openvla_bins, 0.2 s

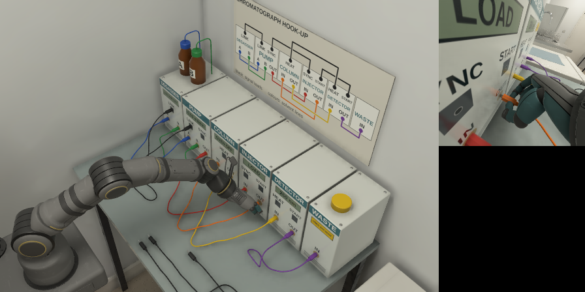R 111 192 1419, 41 40 82, 63 53 -57, 1, tips 14 29 90, 15 47 92, 6 38 53. Base. Camera 1163, -1 -73 -68

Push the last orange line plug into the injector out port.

130 127 130 128 128 128 0 128 128 128 128 128 128 128 128 128 128 128 128
